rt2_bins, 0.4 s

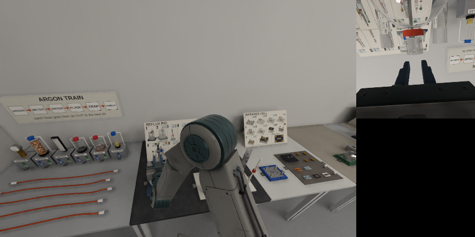R 406 402 231, 87 47 -14, -47 88 -1, 24. Base. Camera 10 175 762, 82 23 -53, 27 -96 0

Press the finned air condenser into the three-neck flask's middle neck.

0 151 91 172 119 146 128 199 128 128 128
